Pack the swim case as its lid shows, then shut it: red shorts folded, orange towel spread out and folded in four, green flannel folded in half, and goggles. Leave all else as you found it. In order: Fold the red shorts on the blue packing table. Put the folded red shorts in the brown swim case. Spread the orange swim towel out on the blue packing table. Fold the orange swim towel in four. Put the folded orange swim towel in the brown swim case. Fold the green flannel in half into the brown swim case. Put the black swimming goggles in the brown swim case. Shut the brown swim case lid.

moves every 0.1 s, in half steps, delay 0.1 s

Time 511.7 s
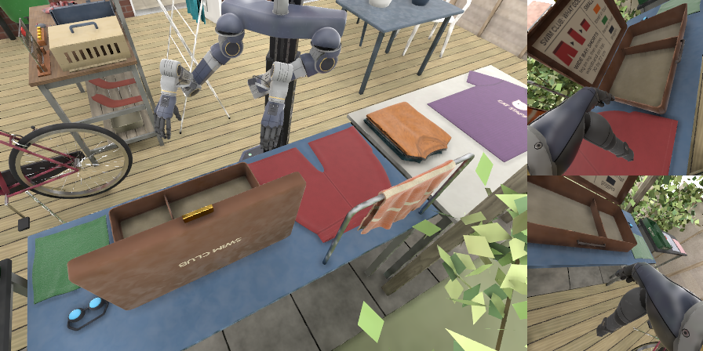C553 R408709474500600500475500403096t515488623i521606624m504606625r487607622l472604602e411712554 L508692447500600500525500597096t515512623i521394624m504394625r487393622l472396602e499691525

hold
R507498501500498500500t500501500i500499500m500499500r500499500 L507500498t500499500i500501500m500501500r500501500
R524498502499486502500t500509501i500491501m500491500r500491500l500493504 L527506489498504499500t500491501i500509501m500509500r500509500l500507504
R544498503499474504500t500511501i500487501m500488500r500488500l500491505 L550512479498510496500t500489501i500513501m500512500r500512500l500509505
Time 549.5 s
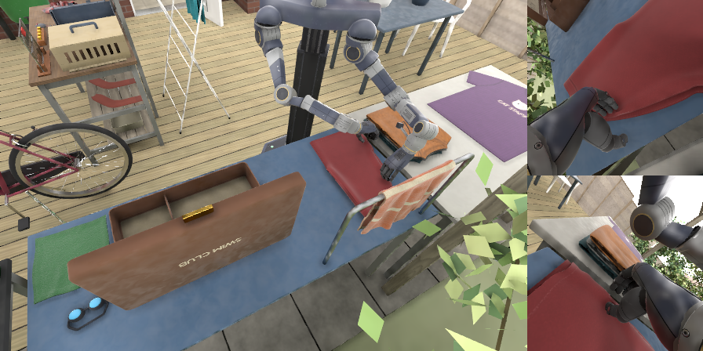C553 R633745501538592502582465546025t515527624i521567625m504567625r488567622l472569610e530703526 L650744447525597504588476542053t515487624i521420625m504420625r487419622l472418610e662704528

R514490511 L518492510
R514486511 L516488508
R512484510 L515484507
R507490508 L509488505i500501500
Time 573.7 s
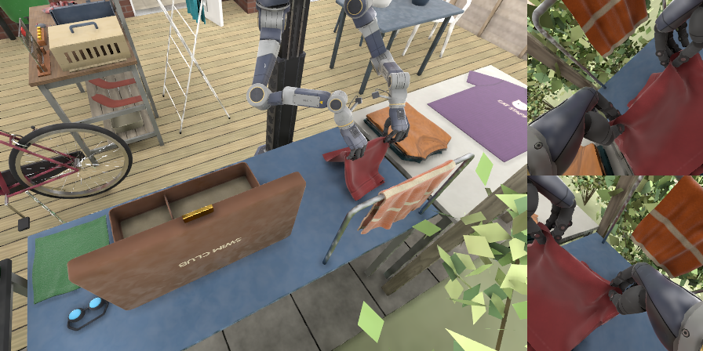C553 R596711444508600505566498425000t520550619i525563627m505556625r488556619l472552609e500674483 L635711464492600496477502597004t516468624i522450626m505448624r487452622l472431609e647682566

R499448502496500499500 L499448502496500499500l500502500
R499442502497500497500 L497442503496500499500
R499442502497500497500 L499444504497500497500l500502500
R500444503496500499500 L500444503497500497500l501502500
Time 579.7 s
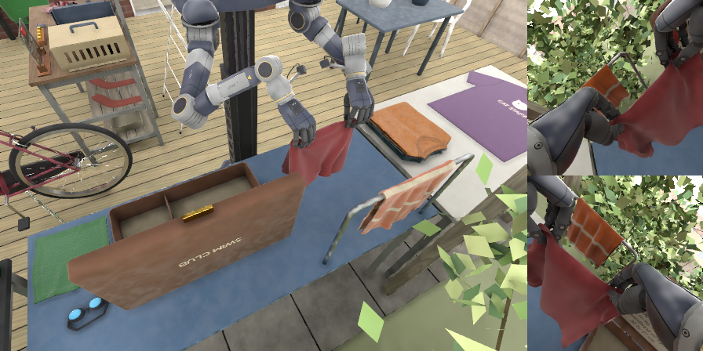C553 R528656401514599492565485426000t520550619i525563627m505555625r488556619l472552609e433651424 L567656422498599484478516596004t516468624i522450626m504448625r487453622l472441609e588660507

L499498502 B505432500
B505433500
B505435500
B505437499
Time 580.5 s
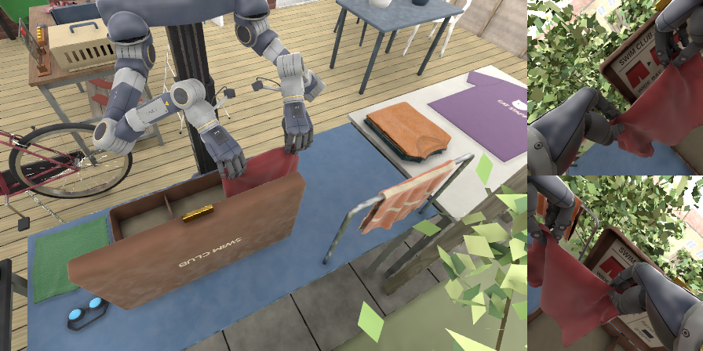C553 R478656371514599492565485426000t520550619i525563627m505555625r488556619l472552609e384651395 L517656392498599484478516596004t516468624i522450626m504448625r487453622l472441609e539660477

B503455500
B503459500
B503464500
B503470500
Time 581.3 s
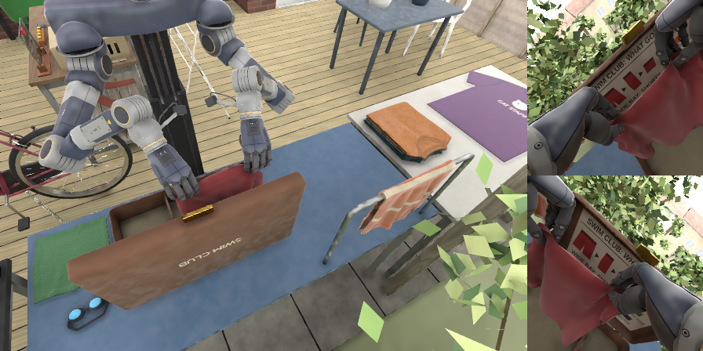C553 R452656356514599492565485426000t520550619i525563627m505555625r488556619l472552609e361651381 L491656376498599484478516596004t516468624i522450626m504448625r487453622l472441609e516660463

hold
hold
hold
hold
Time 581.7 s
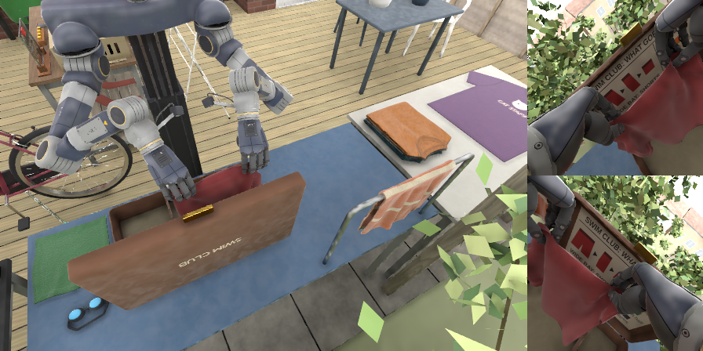C553 R452656356514599492565485426000t520550619i525563627m505555625r488556619l472552609e360651381 L492656376498599484478516596004t516468624i522450626m504448625r487453622l472441609e515660463

hold
hold
hold
hold
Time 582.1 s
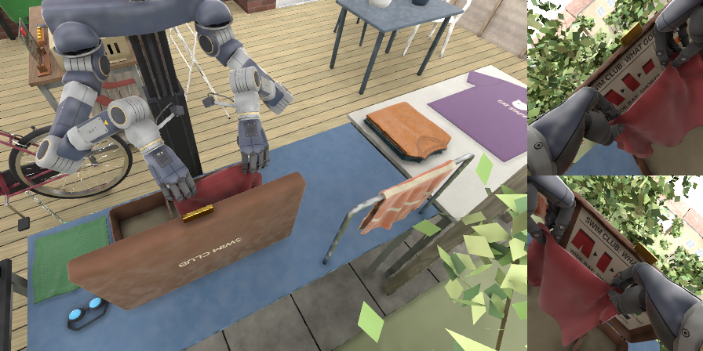C553 R452656356514599492565485426000t520550619i525563627m505555625r488556619l472552609e360651381 L491656376498599484478516596004t516468624i522450626m504448625r487453622l472441609e515660463

hold
hold
hold
R500510500493500497500 L500510500493500497500
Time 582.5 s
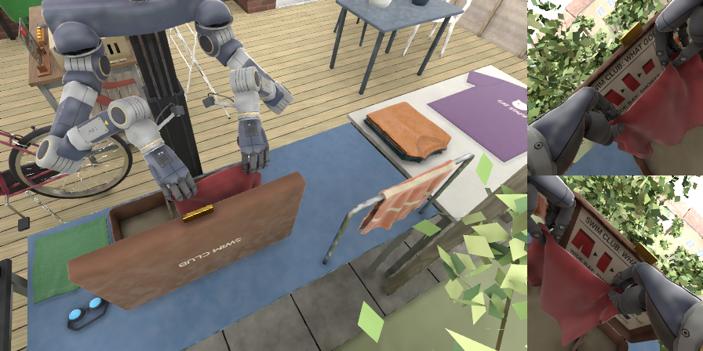C553 R452656356514599492565485426000t520550619i525563627m505555625r488556619l472552609e360651381 L491656376498599484478516596004t516468624i522450626m504448625r487453622l472441609e515660463

R501524498485500493500 L501524498485500493500
R500528497484500492500 L501528498484500492500
R500526497484500492500 L501526498484500492500
R501526498484500492500 L501526498484500492500
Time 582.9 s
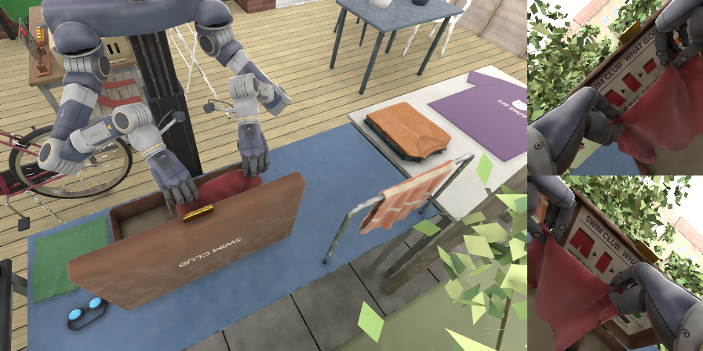C553 R453661354519597482564474428000t520550619i525563627m505555625r488556619l472552609e357659385 L492661375503596474479526594004t516468624i522449626m504448625r487453622l472441609e513668469

R500526497484500492500 L501526498484500492500
R500528497484500492500 L501528498485500490500
R500528497485500490500 L501528498485500490500
R501526498485500490500 L501526498484500492500
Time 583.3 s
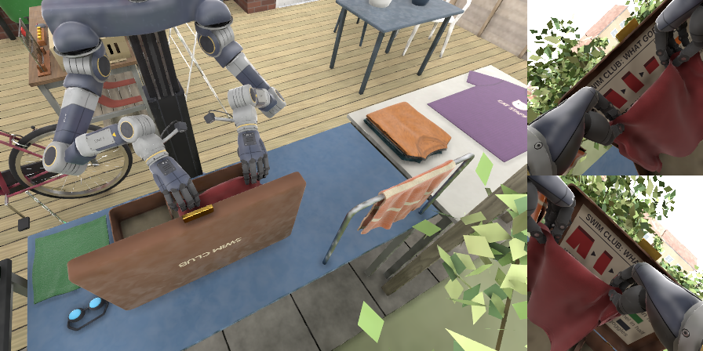C553 R454668353525592470562461432000t520550619i525563627m505555625r488556619l472552609e353667391 L493668373510592463481539590004t516468623i522449626m504448625r487453622l472441609e508677477

R500526497484500492500e484530529 L501526498484500492500
R500528497484500492500e486530530 L501528498484500492500
R500528497484500492500 L501528498484500492500
R500528497484500492500 L501528498484500492500e469528534
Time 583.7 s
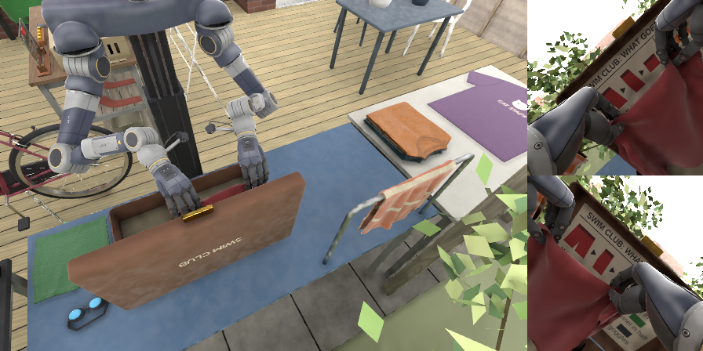C553 R454674351531586460559449438000t520550619i525563627m505555625r488556619l472552609e350675398 L494674372515586452484551585004t516467623i522449626m504448626r487453622l472441609e501685484

R501528498484500492500 L501528498484500492500t504461480
R503528497484500492500 L504528498484500492500m501512493
R500526497485500493500 L503526497485500493500
R498516499491500495500 L500514500491500495500
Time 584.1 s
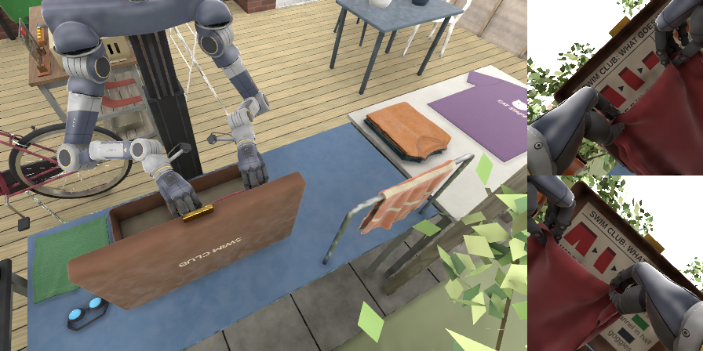C553 R455680350536578449556438445000t520551619i525563627m505555625r488556619l472552609e348683408 L495680370520579442487561578004t517467623i522449626m507448626r487453622l472441609e493690491

hold
R499498502
hold
hold
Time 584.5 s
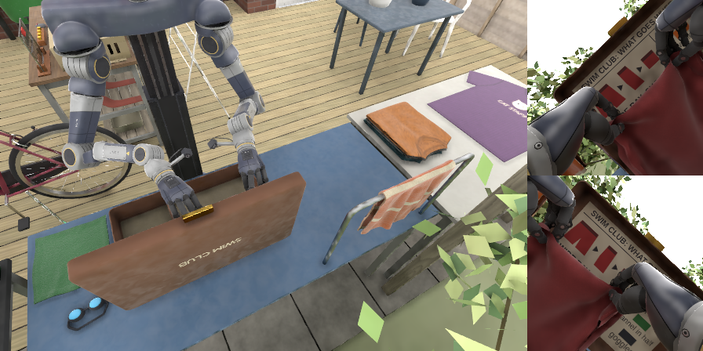C553 R455682349537577448555436446000t520551619i525563627m505555625r488556619l472552609e349684409 L495682370521577440488563577004t517467623i522449626m509448626r487453622l472441609e491691492

hold
hold
hold
hold
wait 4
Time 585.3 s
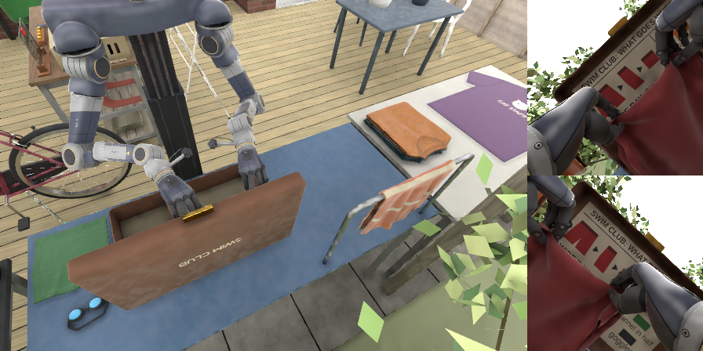C553 R455682350537577448555436446000t520551619i525563627m505555625r488556619l472552609e349684409 L495682370521577440488563577004t517467623i522449626m509448626r487453622l472441609e492691492

hold
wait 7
R507500488 L507500488497500500500
R514502473498500499500 L516502474496500499500
R517504473497500497500 L517506473
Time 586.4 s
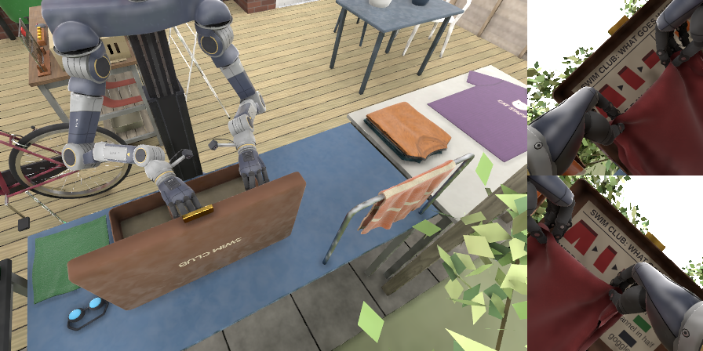C553 R457682346537576447555436446000t520551619i525563627m505555625r488556619l472552609e350683407 L496682367521576439488564576004t517467623i522449626m509448626r487453622l472441609e493690490

R512508479 L513508477497498497500
R507508488496500499500 L507508488496498499500
R502508494e504502501 L503510497496500499500
R499514502e502506507 L500514503
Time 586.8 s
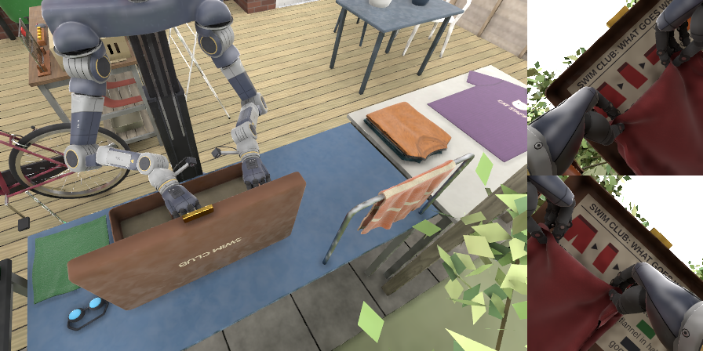C553 R459684342538575446555434448000t520551619i525563627m505555625r488556619l472552609e352683407 L499685363522575437488566574004t517467623i522449626m509448626r487453622l472441609e493690488

R498518506498502499500e501510514 L498518506498500499500
R495520509 L497520507
R494520511 L494520511
R493516515 L492514516
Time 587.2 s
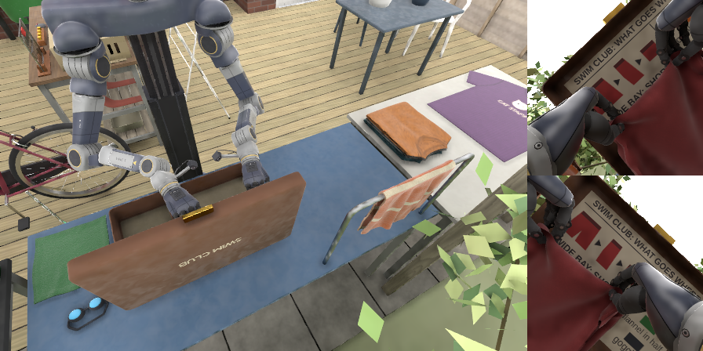C553 R459689344538574445554434448000t520551619i525563627m505555625r488556619l472552609e352686411 L498689364523574437489566574004t517467623i522449626m509448626r487453622l472441609e489692491

R489508520502500501500 L491508521500500500500
R487504526 L488506524502500501500
R484504529502500501500 L484504529
R484504533 L484504533502500501500e480508525
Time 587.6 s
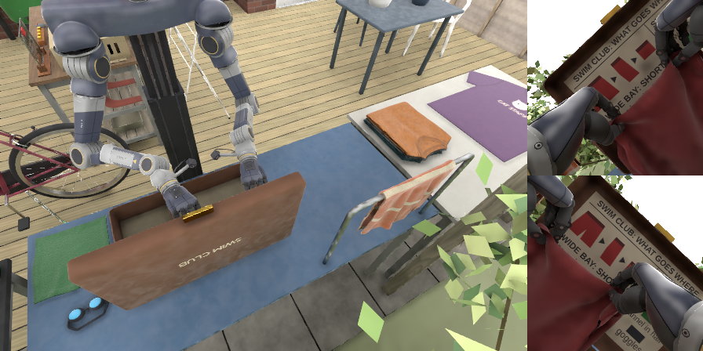C553 R456691349537575446554435447000t520551619i525563627m505555625r488556619l472552609e350688416 L496691369522575438488566575004t517467623i522449626m509448626r487453622l472441609e484694495

R482504535502500501500 L482504535
R482506535 L484506536503500500500
R484506533502500501500e487508526 L484506533504500501500
R485506531504500501500 L485508531503500503500
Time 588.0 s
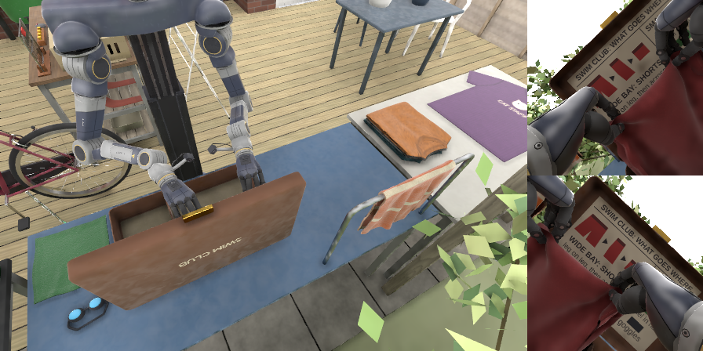C553 R452693356537576447555436446000t520551619i525563627m505555625r488556619l472552609e347691423 L492693376522576439488564576004t517467623i522449626m509448626r487453622l472441609e477696501

R483508530506500502500 L485510531503500503500
R483510530506500502500 L483510530506500502500e462506518
R484510529505500504500 L484510529506500502500e491500521
R486512530505500504500 L486512530505500504500e519494528
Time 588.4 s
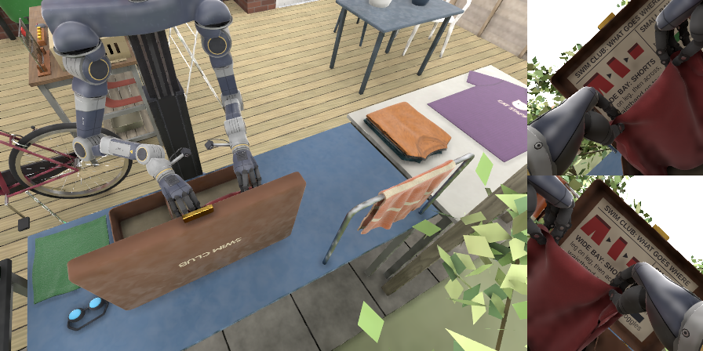C553 R449695362536579450556439444000t520551619i525563627m505555625r488556619l472552609e345692429 L488695382520579442486561578004t517467623i522449626m509448626r487453622l472441609e469697506

R486514530506500502500 L488514531505500504500
R486514530506500502500 L485514531506500502500
R486514530505500504500 L483514530506500502500e540486530
R490508518 L489508520
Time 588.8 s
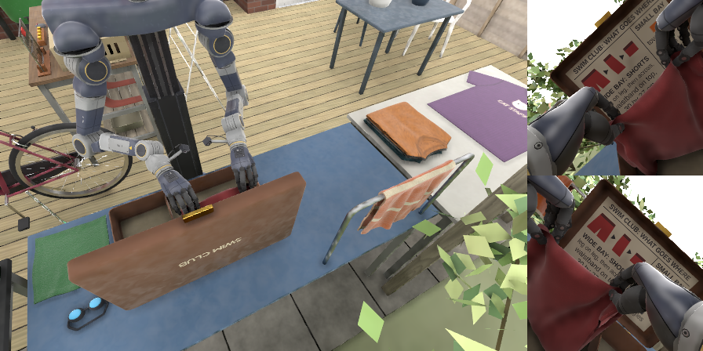C553 R446698368534581453557442441000t520551619i525563627m505555625r488556619l472552609e342693434 L485699389519581445485558580004t517467623i522449626m509448626r487453622l472441609e477695513

R495502506
hold
hold
hold
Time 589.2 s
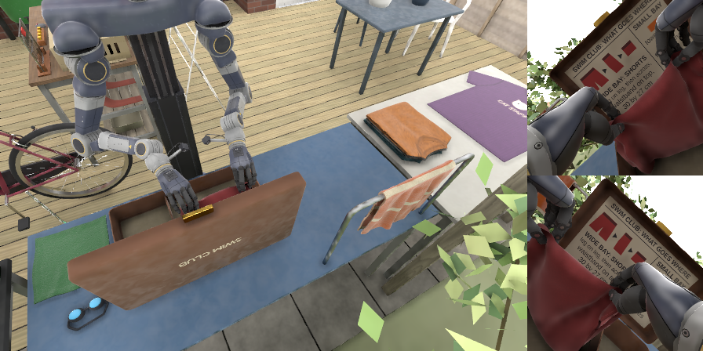C553 R446699369534582453557443441000t520551619i525563627m505555625r488556619l472552609e341692434 L485699389518582445485557581004t517467623i522449626m509448626r487453622l472441609e478694514

hold
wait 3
R498500506502500501500 L498502506
R495502509 L495504509502500501500
R494504511503500500500 L496504512e515494507
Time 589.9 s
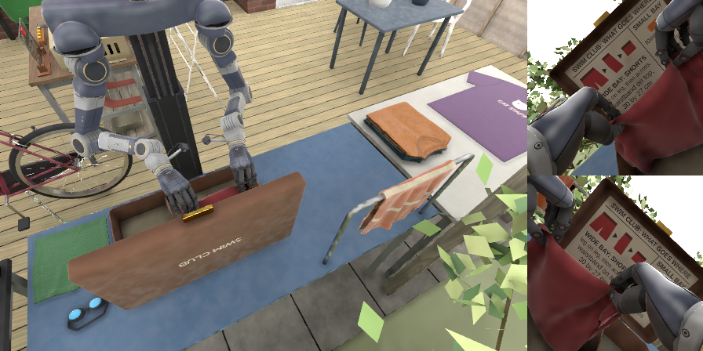C553 R445699370533582454558444441000t520551619i525563627m505555625r488556619l472552609e341692434 L485700390518582446485557581004t517467623i522449626m509448625r487453622l472441609e478694514

R494504511503500500500 L494504511502500501500e518494507
R494504511503500503500 L494502511503500503500
R494504511 L494504511
R494504511502500501500 L494504511503502500500
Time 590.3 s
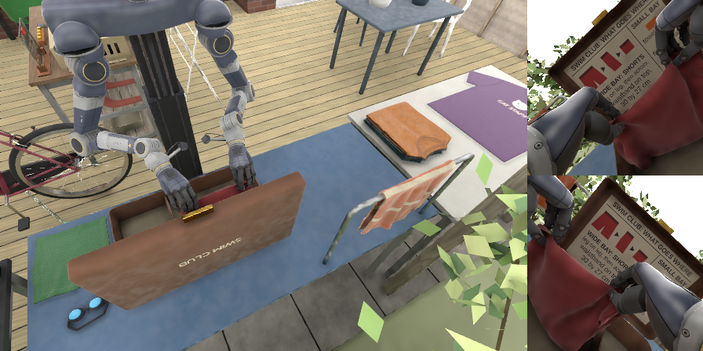C553 R444701372533584456558445440000t520551619i525563627m505555625r488556619l472552609e339692434 L484701392517583447484555582004t517467623i522449626m509448625r487453622l472441609e481693516

R492504509502500501500 L496504512503502500500e515494504
R494504511503500503500 L497504510502500501500e515492504
R495504509 L495504509502500501500e512494504
R495504509503500500500 L494504511504500501500e510494503
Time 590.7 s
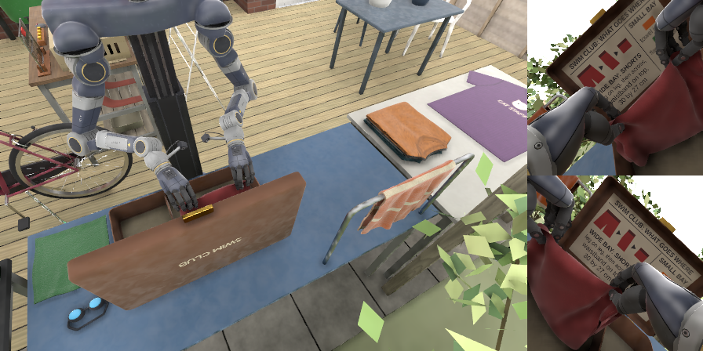C553 R443702373532585457559447439000t520551619i525563627m505555625r488556619l472552609e338691434 L483702394516584449484554583004t517467623i522449626m509448625r487453622l472441609e484691517

R494504511503500500500 L494504511e512494504
R494504511503500503500 L494504511502500501500e512494504
R494506511 L495504509502500501500e512496504
R495504509502500501500 L497504510502500501500e510496503
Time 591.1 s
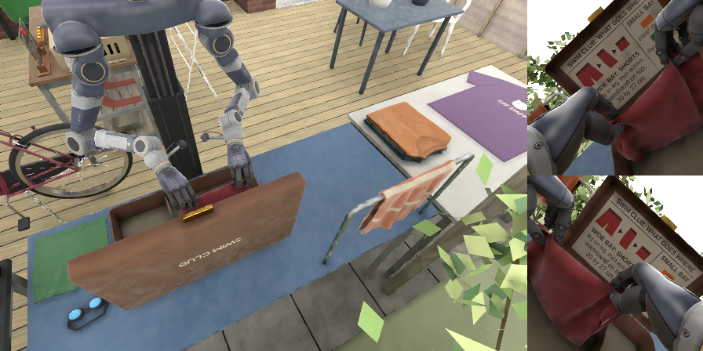C553 R442703375531586459559449438000t520551619i525563627m505555625r488556619l472552609e337691434 L482703395515585450484552584004t517467623i522449626m509448625r487453622l472441609e487690518

R494504508502500501500 L494506511503500503500e510494503
R494504511503500503500 L494506511e510494503
R494506511 L495504509503500500500e510494503
R495506509503498500500 L497504510503500500500e510494503
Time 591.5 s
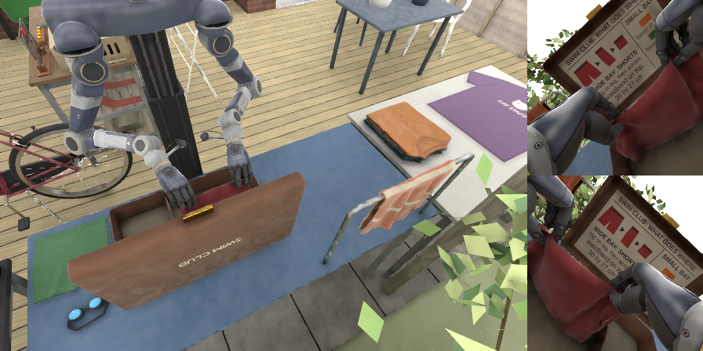C553 R441705377530587461560451437000t520551619i525563627m505555625r488556619l472552609e335690434 L481705397515587452483550585004t517467623i522449626m509448625r487453622l472441609e489689519

R494504508503500500500 L495504509502500501500e510494503
R494506511503500503500 L495506509502500501500e510494503
R494506511 L496506512503500503500e510494503
R495504509502500501500 L496504512e510494503
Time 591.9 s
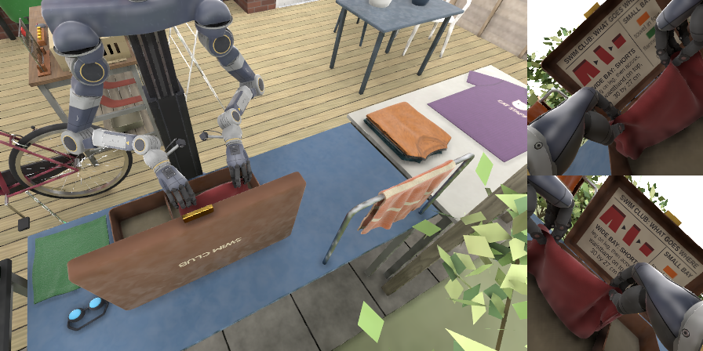C553 R440706379530588463560453436000t520551619i525563627m505555625r488556619l472552609e334689434 L480706399514587454483548586004t517467623i522449626m509448625r487453622l472441609e491687520

R495504509502500501500 L495504509503500500500e512494502
R495506509503500503500 L495506509503500500500e510494500
R494506508 L495506509502500501500e510494503
R495504509503500500500 L497506510503500503500
